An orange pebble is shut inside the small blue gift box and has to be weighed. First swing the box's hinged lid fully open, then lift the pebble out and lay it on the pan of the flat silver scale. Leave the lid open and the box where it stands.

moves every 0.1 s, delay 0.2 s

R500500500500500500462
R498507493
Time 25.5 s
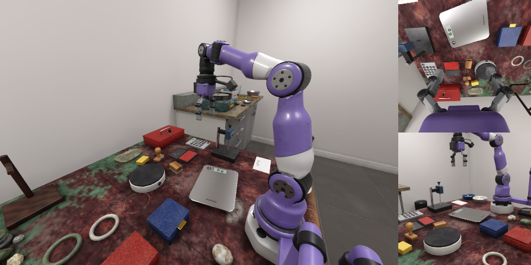C523 R506536369500600500446500416082

R495517483
R492525473
R490531467
R489534464
R489535463
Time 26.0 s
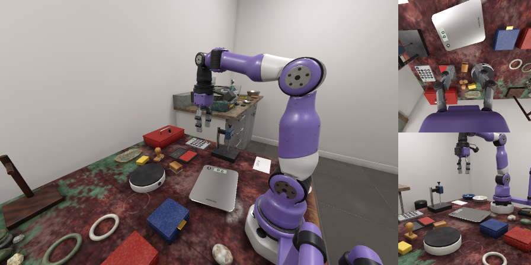C523 R503544360500600500446500416044

R489535462
R489535462
R489534462
R489534463
R489535463
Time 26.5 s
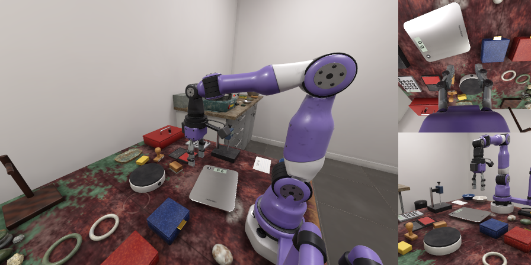C523 R497566337501600501446501416044

R489535462
R489534464
R489531467
R491526471
R493521477
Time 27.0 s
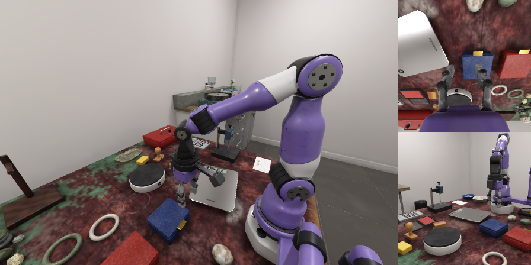C523 R491585318501600501446501416044

R495514485
R498506493499499500500
hold
hold
R499502501
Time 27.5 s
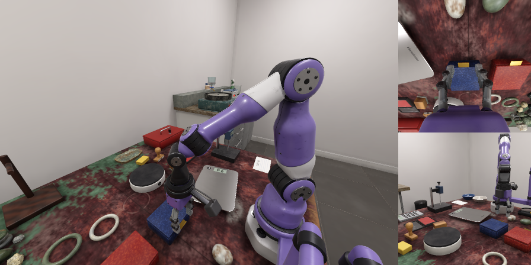C523 R489591311501600501447501415044

R500513502
R501523503
R500524502
R500519501
R500510500
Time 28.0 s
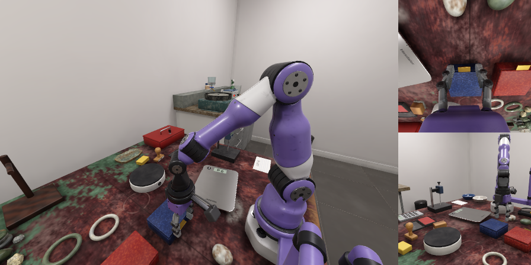C523 R489599312501600500447501415044

R500502500
hold
R500500500500500501482
R500500500
hold
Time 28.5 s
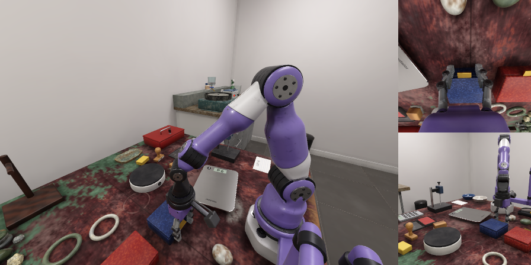C523 R489602312500600500447500415044

hold
hold
hold
R500499500
R499493501
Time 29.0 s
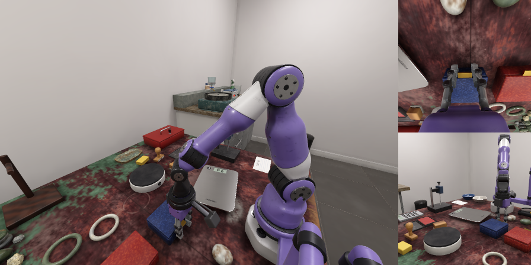C523 R489602312500600500447500415027

R498486501
R496479503
R493473505
R488471507
R485472509
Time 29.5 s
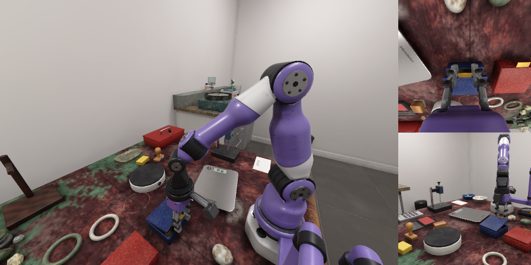C523 R488594313500600500447500415028

R484478510
R486485509500500500507
R491492506
hold
R500500500
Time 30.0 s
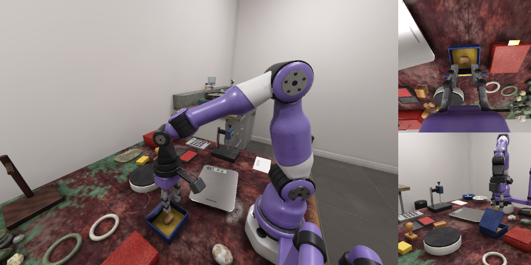C523 R481582317500600500447500415027

hold
hold
R499500500
R496497502
R492494505
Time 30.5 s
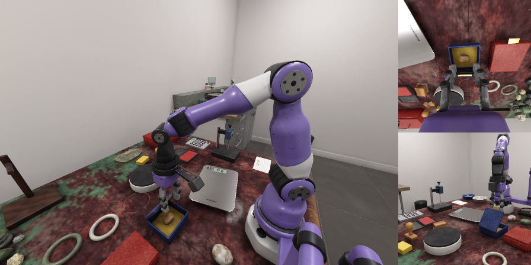C523 R480582317500600500447500415035

R487491508
R483491511
R481493513
R479496513
R480499512
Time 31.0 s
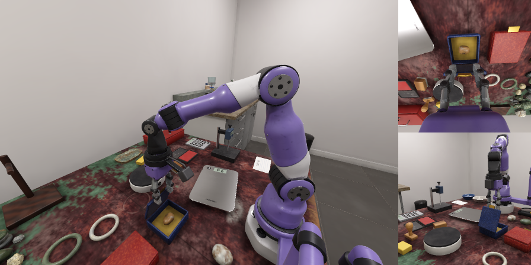C523 R474578321500600500447500415035

R483502511
R486503509
R490503506
R494502504
R499501501500500500516
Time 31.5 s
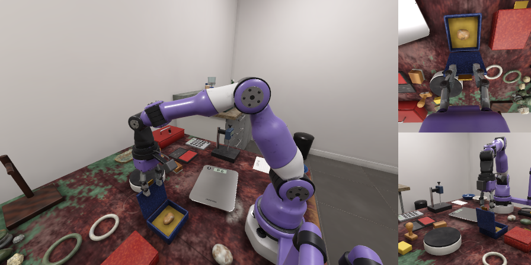C523 R464578327500600500447500415035

R508504495
R518509488
R525515483
R528521482
R521525487
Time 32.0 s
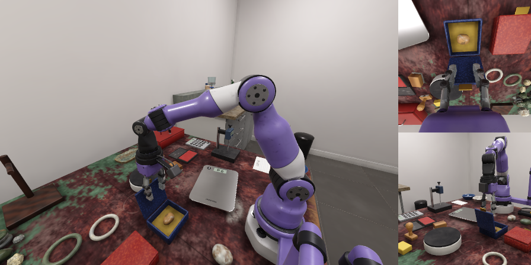C523 R469582324500600500447500415036

R512524493
R505514497
R501504499
hold
hold
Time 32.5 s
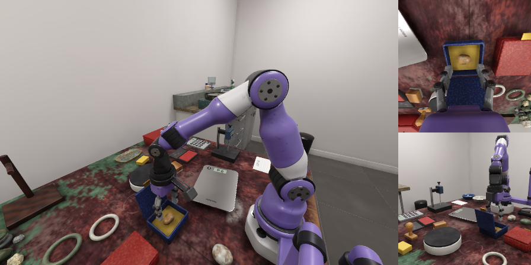C523 R477592320500600500447500415051

R499510502500500500496
R498520502
R498522502
R499520501
R500517500
R500512500
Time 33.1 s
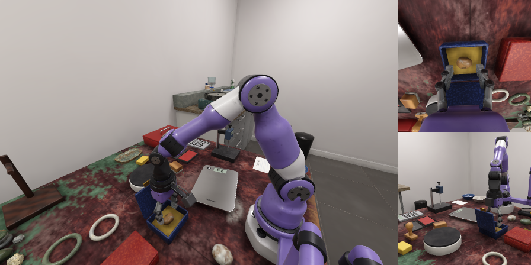C523 R476599320500600500447500415047

R500506500
hold
R500500500
R500500500500500500478
hold
hold
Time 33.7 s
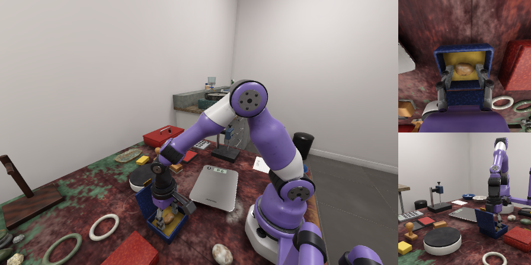C523 R476604320500600500447500415047

hold
hold
hold
R500498500
R500491500
R500482500
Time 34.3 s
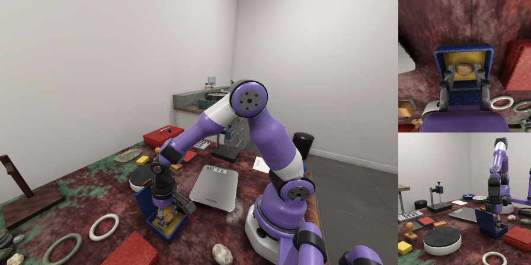C523 R476604320500600500447500415037

R500475500
R499474500
R499484500
R500495500
hold
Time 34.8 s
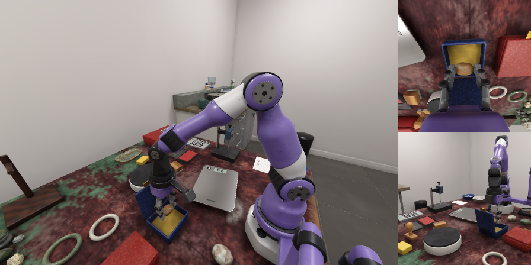C523 R476593320500600500447500415037

hold
R511496509
R524491519
R533491527
R538494531
R541497533
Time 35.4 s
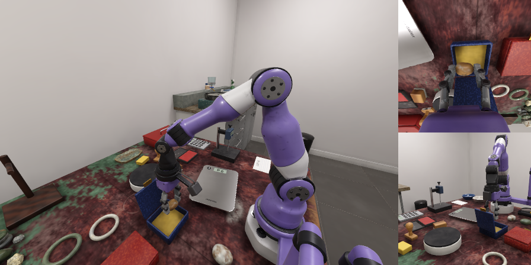C523 R481591324499600500447499415037

R542499533
R541501533
R540504532
R536509529
R531514524
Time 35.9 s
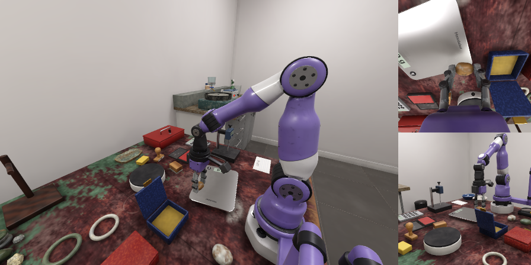C523 R502590342499600499447499415037

R521519516
R511522509
R505519504
R502513501501500500517
R501507500
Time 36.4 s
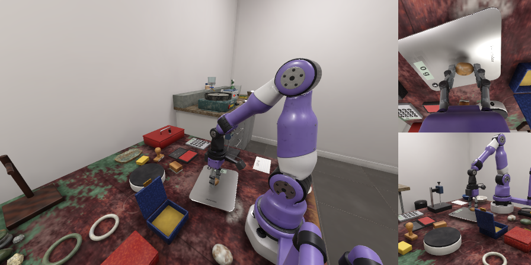C523 R516598353500600499447500415037

hold
hold
hold
hold
hold
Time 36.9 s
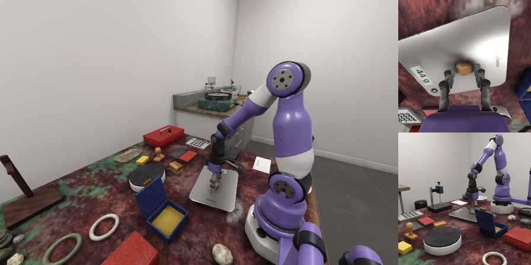C523 R517602353500600500447500415037

hold
hold
hold
R499498500
R499487501
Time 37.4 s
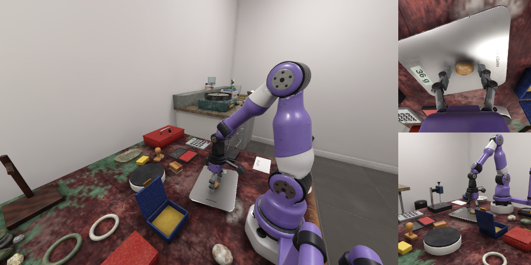C523 R517602353500600500447500415055

R500475501
R500467500
R500465500
R500470500
R500477500
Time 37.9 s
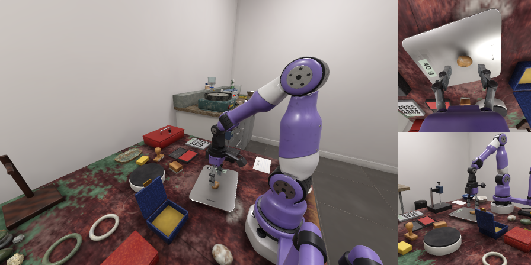C523 R517592354500600501447500415055

R500487500
hold
hold
hold
hold
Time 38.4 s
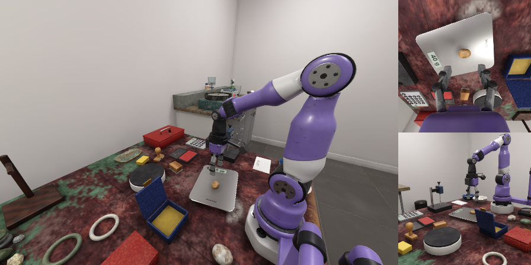C523 R517582354500600500447500415055

hold
hold
hold
hold
hold
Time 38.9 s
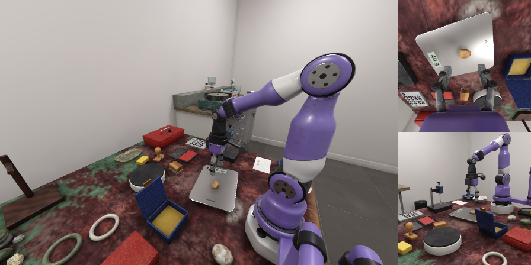C523 R517582354500600500447500415055

hold
hold
hold
hold
hold
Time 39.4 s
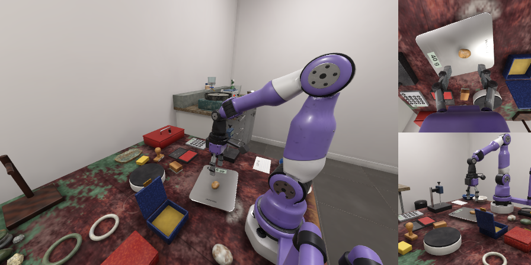C523 R517582354500600500447500415055

done
